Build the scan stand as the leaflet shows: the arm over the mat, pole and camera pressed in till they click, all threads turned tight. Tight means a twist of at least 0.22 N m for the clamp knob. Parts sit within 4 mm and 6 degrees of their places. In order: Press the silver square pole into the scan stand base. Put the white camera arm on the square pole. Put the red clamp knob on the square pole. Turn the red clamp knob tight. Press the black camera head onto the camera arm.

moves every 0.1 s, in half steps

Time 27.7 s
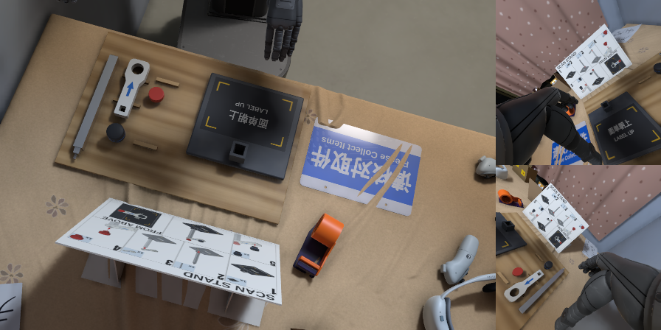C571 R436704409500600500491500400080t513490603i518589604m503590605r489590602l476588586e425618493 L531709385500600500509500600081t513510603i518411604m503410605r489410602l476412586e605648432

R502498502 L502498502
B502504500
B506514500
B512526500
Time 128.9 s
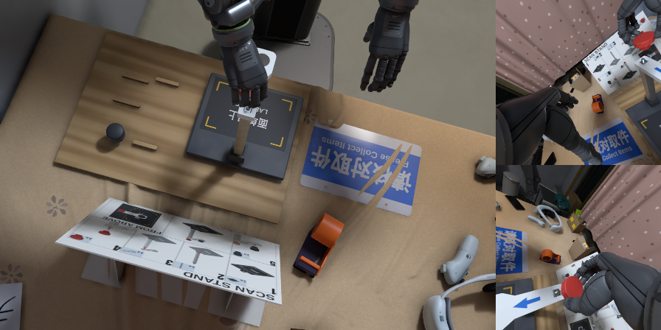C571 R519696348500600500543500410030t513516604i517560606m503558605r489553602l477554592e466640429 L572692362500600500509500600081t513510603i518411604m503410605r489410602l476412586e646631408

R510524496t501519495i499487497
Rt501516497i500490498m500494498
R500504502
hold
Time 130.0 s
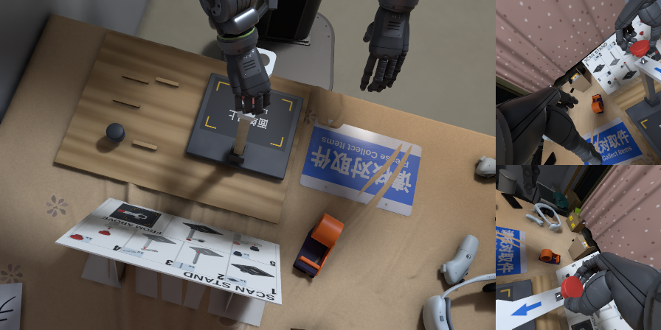C571 R520700347500600499543499410031t513516605i518560606m503558605r489553602l477554592e467641428 L572692362500600500509500600081t513510603i518411604m503410605r489410602l476412586e646631408

hold
hold
R502498504
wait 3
R500500502
R500504502
R498508502502502500500
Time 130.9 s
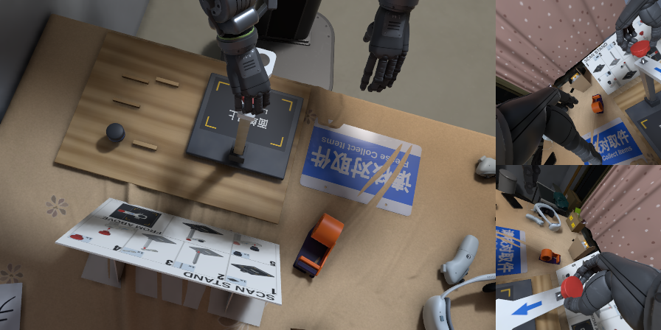C571 R520700347500600499543499410031t513516605i518560606m503558605r489553602l477554592e467641428 L572692362500600500509500600081t513510603i518411604m503410605r489410602l476412586e646631408

R498510502
R498510502
R498510500
R500510502
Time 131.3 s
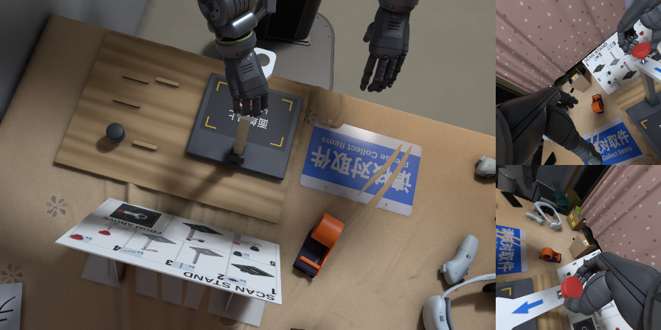C571 R520702347500600500542500409031t513516605i518560606m503558605r489553602l477554592e467642428 L572692362500600500509500600081t513510603i518411604m503410605r489410602l476412586e646631408

R500510502
R500508502
R500508502
R502510502
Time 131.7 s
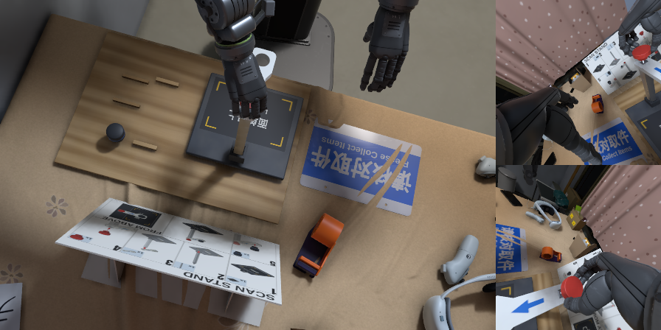C571 R520704346500600500542500409031t513516605i518560606m503558605r489553602l477554592e467643427 L572692362500600500509500600081t513510603i518411604m503410605r489410602l476412586e646631408

R502510504
R502510504
R500510502
R500508502
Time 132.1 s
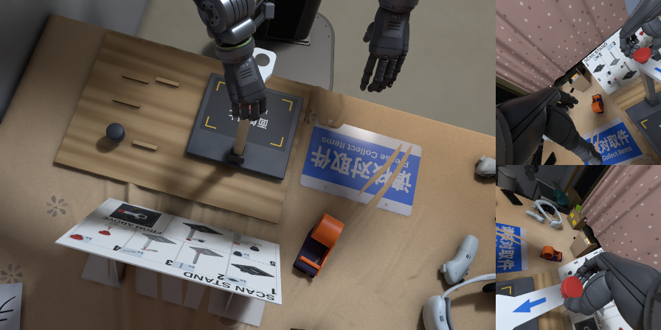C571 R520706346500600500542500409031t513516605i518560606m503558605r489553602l477554592e467644427 L572692362500600500509500600081t513510603i518411604m503410605r489410602l476412586e646631408

hold
hold
R502500504500506500500t501520495i499488497m500493498
R502498504500518500500t501522494i499486497
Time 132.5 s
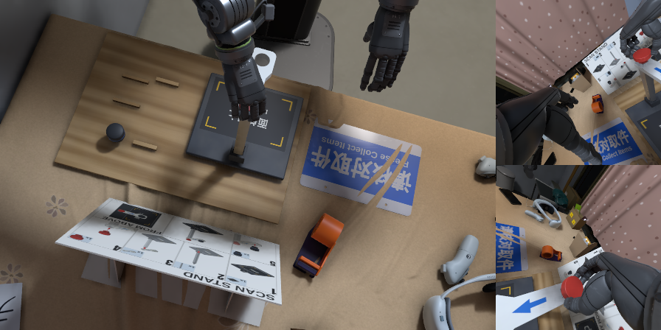C571 R520707346500600500540500408030t512516604i518560606m503558605r489553602l477554592e467644427 L572692362500600500509500600081t513510603i518411604m503410605r489410602l476412586e646631408

R502498504500546502500t502523493i499486496m501492497e520474490
R504500504500576502500t502519495i499488497m501493498
R504500504500600502500t502516496i499489497
R504498504500614500500t502519495i499488497e562480463
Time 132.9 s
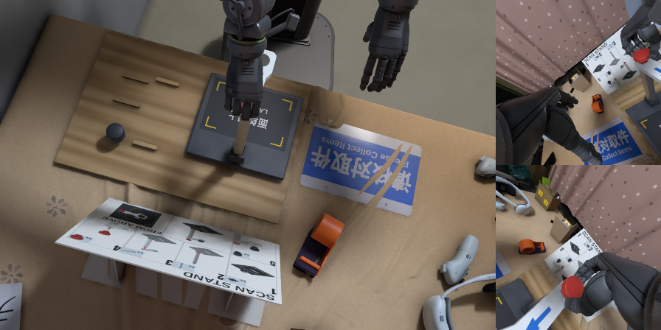C571 R520707347500600501493501400030t512516604i518560605m504558605r489553602l477554592e472640425 L572692362500600500509500600081t513510603i518411604m503410605r489410602l476412586e646631408

R504498502498618500500t503522494i499486496m500492497
R504500502498620502500t503523494m500491497e591490453
R504500504500620502500t504523494e613478453
R504500504500620502500e631472458
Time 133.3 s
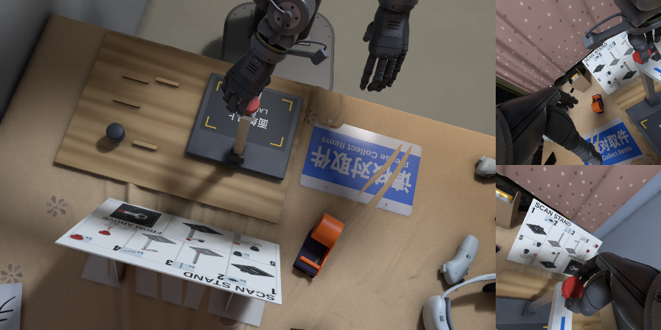C571 R520707347501600500427501431030t512516604i517560605m503558605r489553602l477554592e486637418 L572692362500600500509500600081t513510603i518411604m503410605r489410602l476412586e646631408

R502500504502620504500e644478464
R504500504502612504500e650486474
R504498502500578502500e614494485
hold
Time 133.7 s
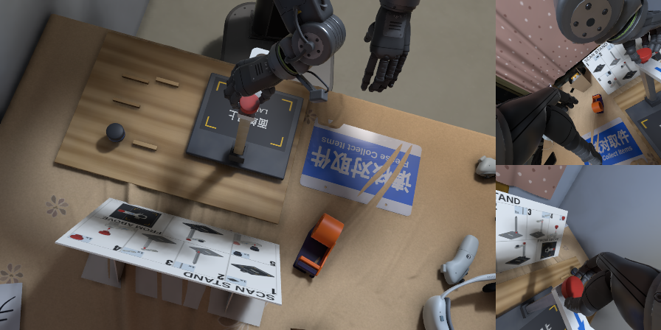C571 R520707347500600501402500482030t512516604i517560605m503558605r489553602l477554592e509632413 L573692362500600500509500600081t513510603i518411604m503410605r489410602l476412586e646631408

R502498502498512500500
hold
hold
R502498500500488500500t503517496i500490498m501494498
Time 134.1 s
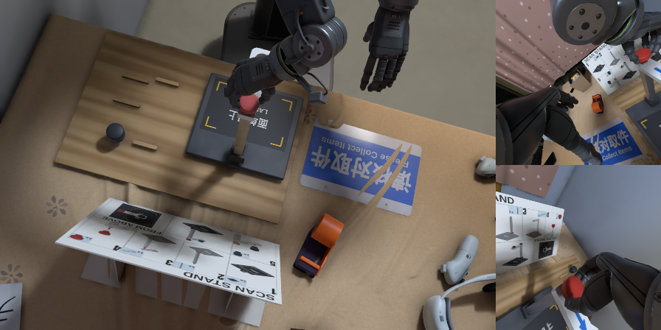C571 R520707347500600500401500487030t512516604i517560605m503558605r489553602l477554592e512632413 L572692362500600500509500600081t513510603i518411604m503410605r489410602l476412586e646631408

R502498498500472500500t501506499i500496499m500498499
R502500498502440500500t500499500i500501500m500501500r500501500l500501500e446492509
R502500500502408500500t500499500i500501500m500501500r500502500l500502500e404496517
R502500500500388498500t500498500i500501500m500501500r500503500l500503500e380500526
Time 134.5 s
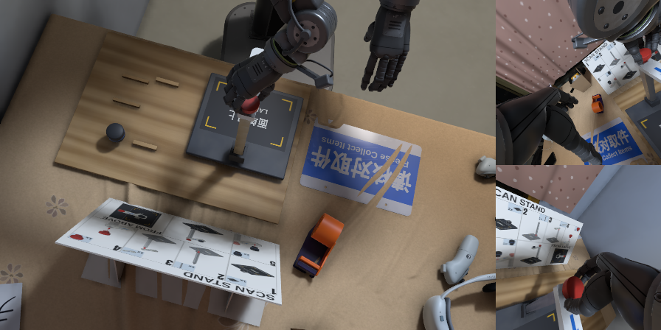C571 R520707347499600501410499456034t512515604i517562605m502560605r489554602l477555592e503630414 L572692362500600500509500600081t513510603i518411604m503410605r489410602l476412586e646631408

R502500502500380496500t500498500i500502500m500501500r500503500l500503500e368520532
R502498504500380498500t500496500i500504500m500503500r500504500l500504500e366546536
R500496504498380498500i500502500m501503500
R498496504498380498500
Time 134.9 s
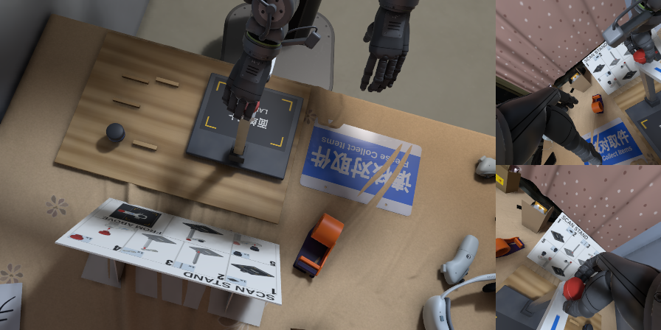C571 R520707347499600501472501404041t512511604i517565605m503563605r489558602l477560592e481635421 L572692362500600500509500600081t513510603i518411604m503410605r489410602l476412586e646631408

R498498504500380498500t501500500m500503500r500503500l500503500
R500498504500380498500t500501500m500502500r500508500l500508500
R500500502500382498500t500502500r500507500
R500498500498384496500
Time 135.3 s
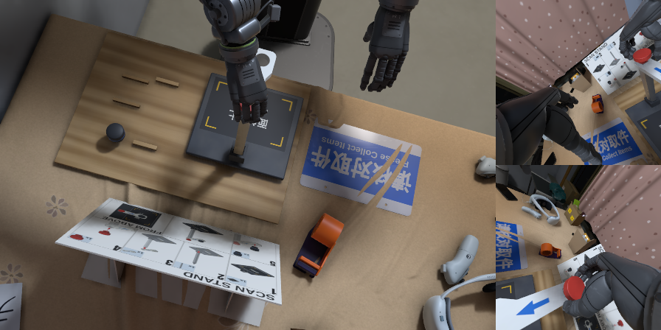C571 R520707347498600501545502411041t512512604i517565605m503566606r489565602l477567592e469641426 L572692362500600500509500600081t513510603i518411604m503410605r489410602l476412586e646631408

R500498500498386496500
R500498502500384496500t500501500
R502498504500382496500e549564459
R504498504500392494500
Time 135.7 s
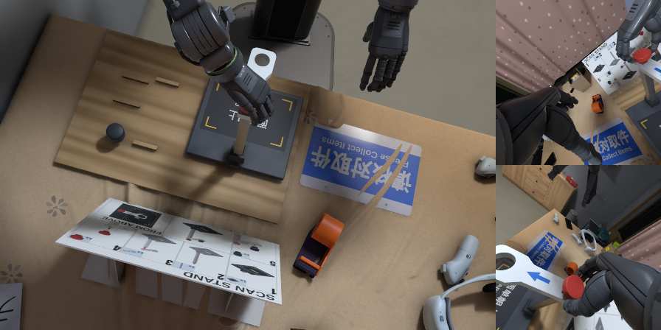C571 R519707347498600500593502462040t512513604i517565605m503566605r489566602l477568592e471654423 L572692362500600500509500600081t513510603i518411604m503410605r489410602l476412586e646631408

R504498504500406496500e581526449
R504502506502418498500e593508449
R504500506502440500500e583492457
R504496504500468500500
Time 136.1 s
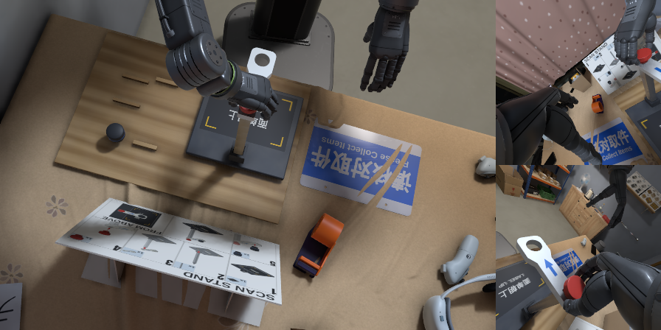C571 R520707347500600500600500508040t512513604i517565605m503566605r489566602l477568592e484657415 L572692362500600500509500600081t513510603i518411604m503410605r489410602l476412586e646631408

R502494504
hold
hold
Rm500499500r500499500l500501500
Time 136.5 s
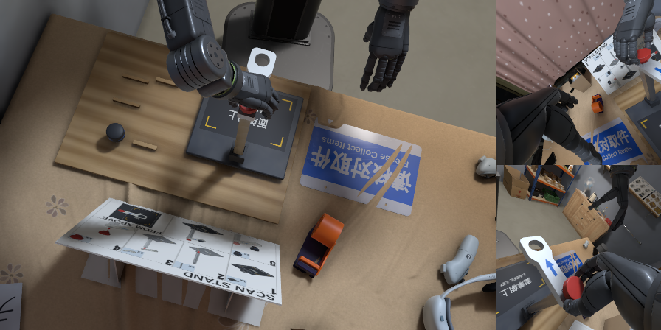C571 R520707347500600500600500510040t512513604i517565605m503566605r489566602l477568592e486656415 L572692362500600500509500600081t513510603i518411604m503410605r489410602l476412586e646631408

R502498504500504500500t500505500i501495500m500494500r500495500l500497500
R502498506500516500500
R502498506500546500500i500495500m500494500r500495500e450482525
R502500506500578500500t500499500i499500500m500494500r500494500l500497500
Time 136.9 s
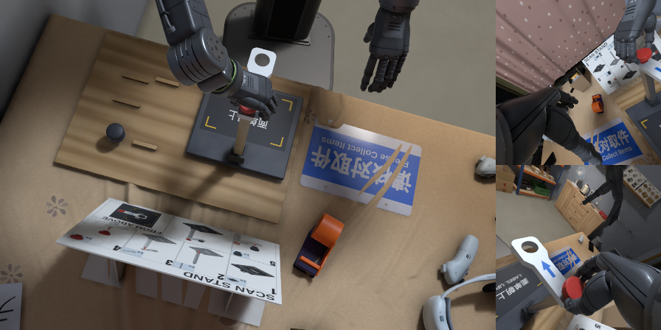C571 R520707347499600500600501493033t512515604i518561606m503560606r489560602l477565592e482655416 L572692362500600500509500600081t513510603i518411604m503410605r489410602l476412586e646631408

R500500506500604500500t502509499i499496499m500498499l500492500
R502498504498620500500t503519496i500492498m501497498r500496500e441434545
R502498502498622498500t504526493i500487497m501494497
R506498502498616498500t503523494e526380514
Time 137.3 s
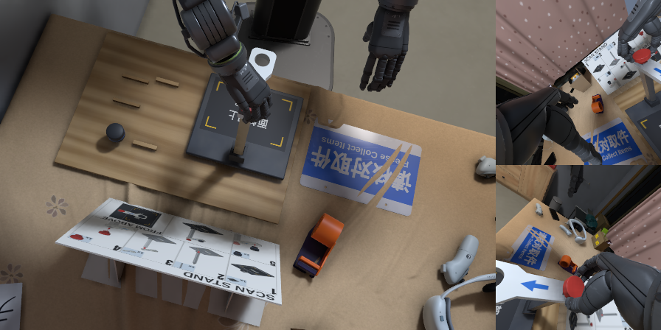C571 R520707347499600501570502429031t512518604i518561605m504561605r489555602l477557592e471643425 L572692362500600500509500600081t513510603i518411604m503410605r489410602l476412586e646631408

R504498502498586498500t503523494i499486497m500491498r500499500l500499500
R502496502498546498500m500492498
Rt505523493
hold
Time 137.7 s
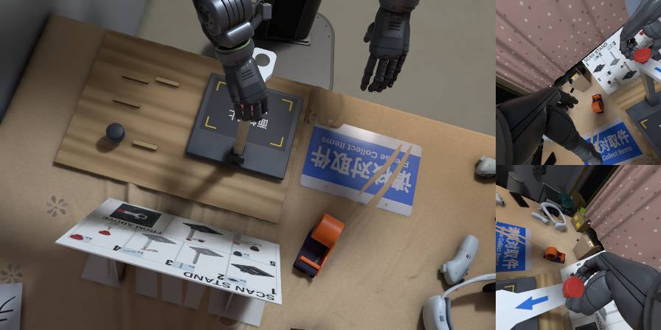C571 R520707347500600501547500412031t511517604i517561605m503560605r489555602l477557592e476630425 L572692362500600500509500600081t513510603i518411604m503410605r489410602l476412586e646631408

hold
R504498504498506502500
R506498502500516502500e518486496
R506498502500542502500e542466493
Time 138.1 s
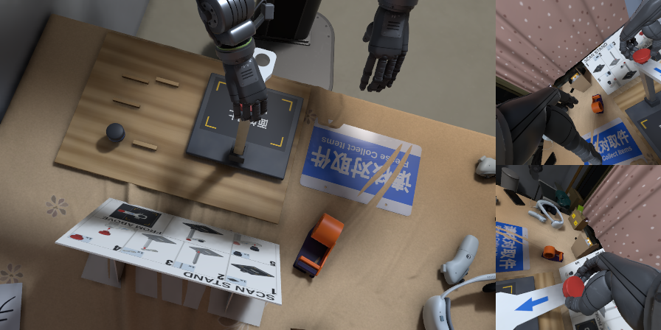C571 R520707347500600500543500410030t512518604i517561605m503560605r489555602l477557592e478628425 L572692362500600500509500600081t513510603i518411604m503410605r489410602l476412586e646631408

R506498502500568500500e552464489
R506498502500590500500e546480485
R506498500498606500500e528516476
R504496498496616502500e518550466
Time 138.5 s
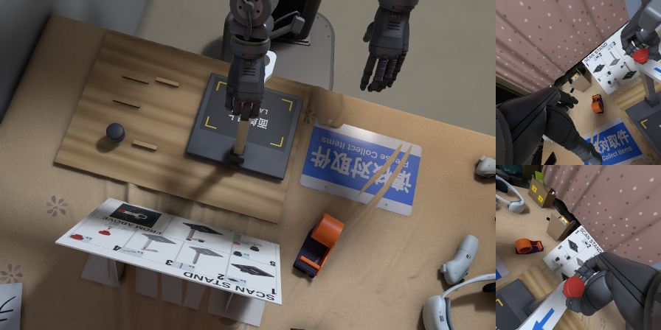C571 R520707347500600501486501401031t511518604i517561605m503561605r489555602l477557592e484624423 L572692362500600500509500600081t513510603i518411604m503410605r489410602l476412586e646631408

R502496498496620502500e523566460
R502496498498620502500
R502498498500620502500
R502498500500620502500e603524459
